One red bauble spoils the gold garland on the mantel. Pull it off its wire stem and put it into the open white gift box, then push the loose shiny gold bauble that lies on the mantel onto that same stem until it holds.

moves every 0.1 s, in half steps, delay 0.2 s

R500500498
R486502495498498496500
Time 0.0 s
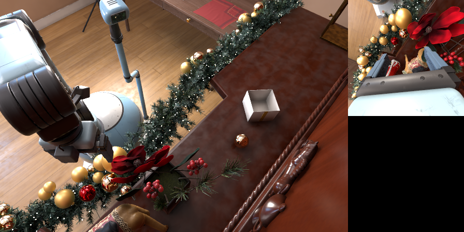C559 R450627296500600500600500502094e388607378

R464506493496492490471
R440508492491484482500
R426514489487478475500
R420518489485474467500
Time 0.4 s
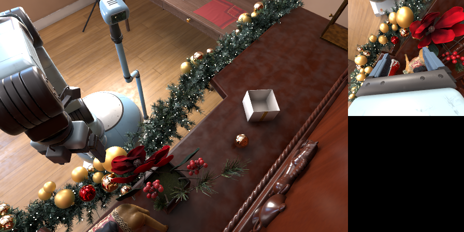C559 R443628295507600497599493508076e383606384

R425526485483472463500
R432530485481470463500
R442536488481470463500
R452546488481470463500
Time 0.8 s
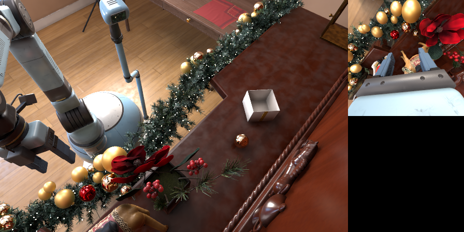C559 R427634293533594489591471530065e371607399

R458554488481470463500
R468564489481470463500
R476572491481470461500
R480576491483470463500e468504499
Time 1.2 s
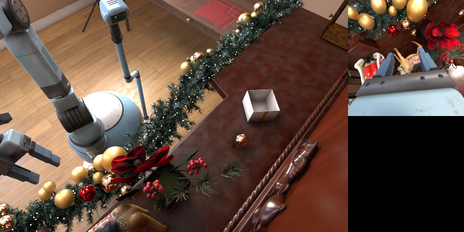C559 R418645292560579487572455553065e364609406

R482580491483472467500
R486576493487476473500
R490566496489482480500
R494544494492490488500
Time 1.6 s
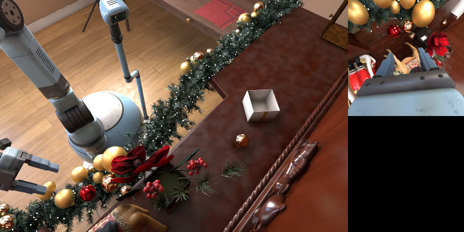C559 R414661291579561493547447571065e360609403

R498518496
hold
hold
hold
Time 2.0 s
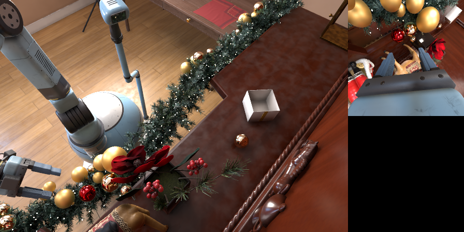C559 R413667290583556494541447575065e361609400

hold
hold
R502500496
R502500494
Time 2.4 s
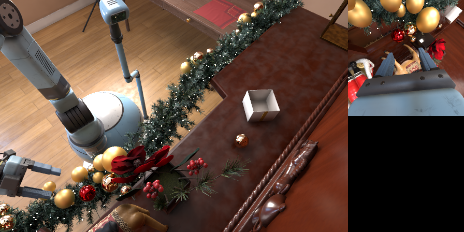C559 R413667290582556494541448575065e361609400

hold
R500498496
hold
hold
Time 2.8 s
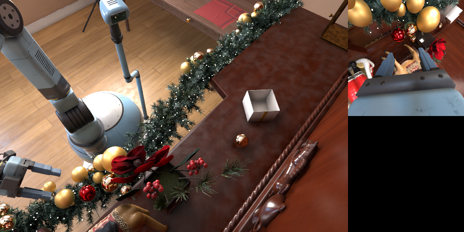C559 R413667290582556494541448575065e361608400

R510520496
R522542497
R534562497502500500500
R542570498
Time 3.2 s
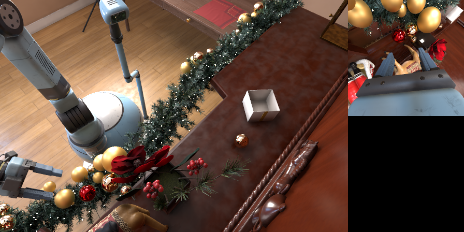C559 R415671290582556494541448575065e362608399

R548572496
R548564496
R544550496
R538536495500500500500
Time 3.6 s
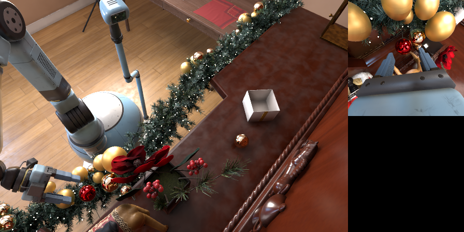C559 R425686289583556495541447574065e368607392

R532526495
R528520495
R516510497
hold
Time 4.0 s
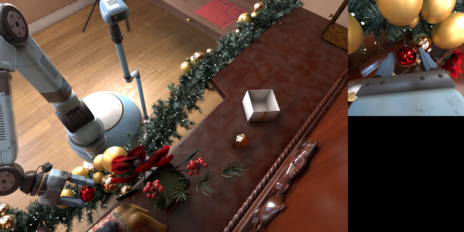C559 R432692289583556495541447574065e371607388

hold
R500500498500500500493
hold
hold
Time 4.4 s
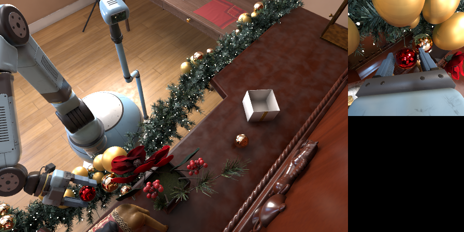C559 R432693289583556495541447574063e372607388

R500498498500500500493
hold
R500500498500500500493
hold
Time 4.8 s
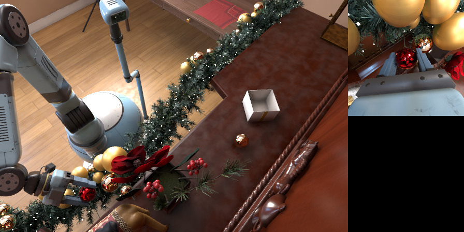C559 R432693289583556495541447575053e372607388

R500500498502500500493
R500500498502500500504
hold
hold
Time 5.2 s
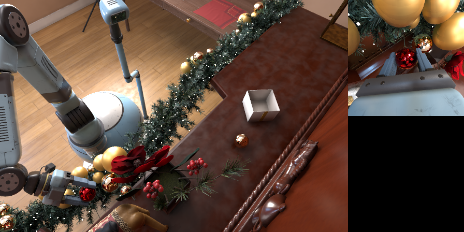C559 R432693289583556495541447574052e372607388

hold
hold
R498496496
R496492496
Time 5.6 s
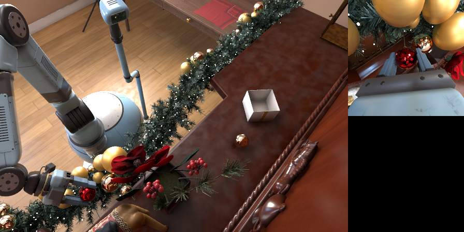C559 R432693289583556495541447574052e372607388

R494488494
R494488492
R494486492
R494486494
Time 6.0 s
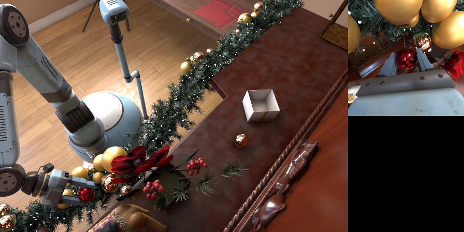C559 R431691288583556495541447574052e371607388

R496492496
hold
hold
hold
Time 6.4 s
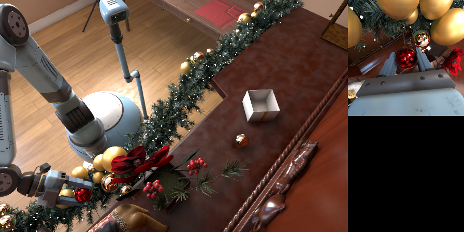C559 R430689288583556495541447574052e371607388

R492478498498498500500
R484454503498498502500
R485436523498496504500
R496430548498494504500e429514575
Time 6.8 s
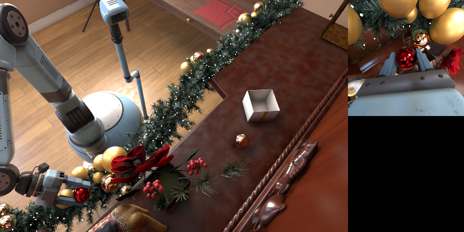C559 R428685288582556495540448575052e369607391

R509428574496494504500
R523432593494492504500
R536442603494492506500
R546450606494490506500
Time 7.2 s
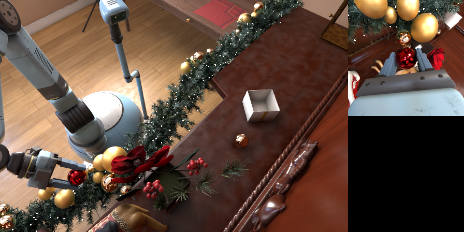C559 R430670303581559497539451578052e354611408

R556460606494490506500
R562466604492488506500
R570472601492488508500
R574476597492488508500
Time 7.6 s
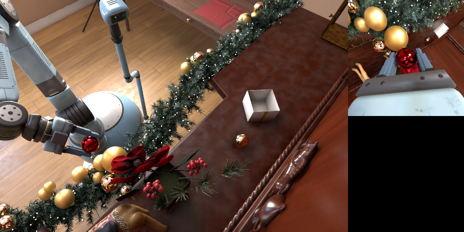C559 R441662325578563499535458583052e344617423

R583482593492488508500
R589486589492486508500
R595492582492486508500
R599496574492488508500
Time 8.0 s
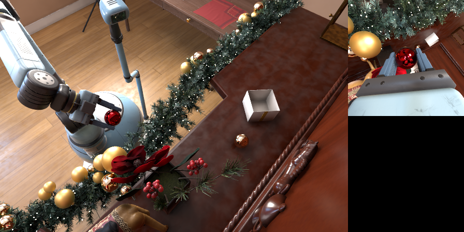C559 R458658346574568501530466589052e343619428

R606500568492488508500
R610502562492486508500
R614504554490486508500
R616508546490486508500
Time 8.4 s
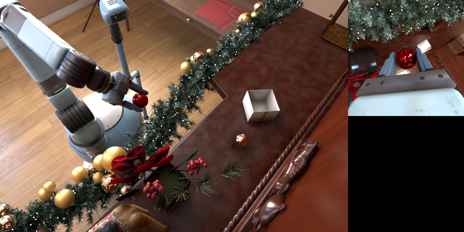C559 R480658361569572503524473593052e350616423

R621510541492486508500
R621510533492488508500
R623510527492488508500
R623510523492488508500
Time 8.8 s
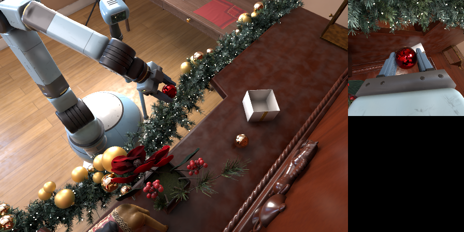C559 R504660370564577504516482597052e366609411

R625512517492488508500
R626510515492488506500
R628510511492488506500
R626510509492488506500
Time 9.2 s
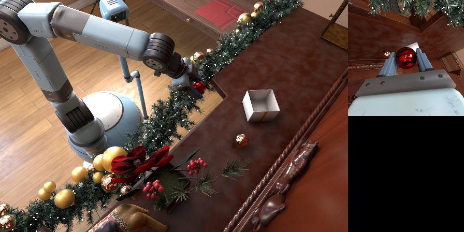C559 R530662375558581504508489599052e387606391

R626510505492490506500
R626510503492490506500
R628510501494492506500
R626508499494492504500
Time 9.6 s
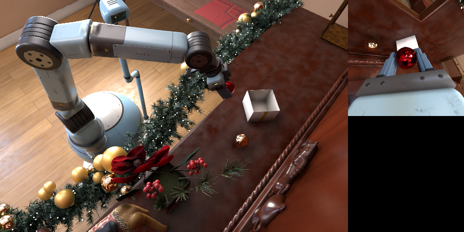C559 R557664377554584504501495600052e414612369

R616506498494494504500
R604504496496494502500
R584504495498496502500
R564502496498498502500
